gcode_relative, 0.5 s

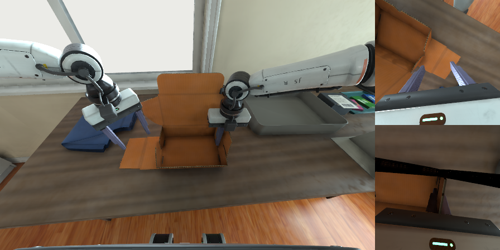R 456 -135 846, 2 0 -100, 3 -100 0, 6. L 419 186 922, 6 -7 -100, -63 77 -9, 84. Base. Head 0 47. Camera 148 0 1277, 68 0 -73, 0 -100 0

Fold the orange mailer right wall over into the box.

T1 G91 G1 X0.0 Y0.0 Z0.0 A0.0 B0.0 C0.0 S6.1
T2 G91 G1 X2.8 Y-66.4 Z-5.3 A-1.7 B8.4 C46.0 S81.0
